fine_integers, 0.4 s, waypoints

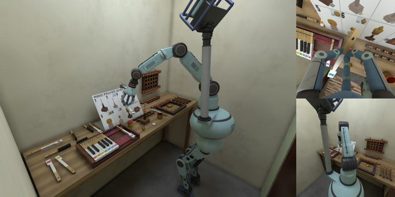R 426 462 197, 21 23 -95, -23 -93 -28, 5, tips 0 -16 146, 7 6 143, -3 6 145. Base. Camera -365 1116 649, 61 -70 -37, -75 -66 1
42621,46228,19711,-28418,3774,-2604,484,0,-1550,14610,667,582,14340,-325,610,14476,0,0,0

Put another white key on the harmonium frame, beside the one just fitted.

37278,56293,14294,-30905,1612,-961,2121,0,1028,12962,-1712,-1027,12263,2232,-1310,11995,-2,4,0
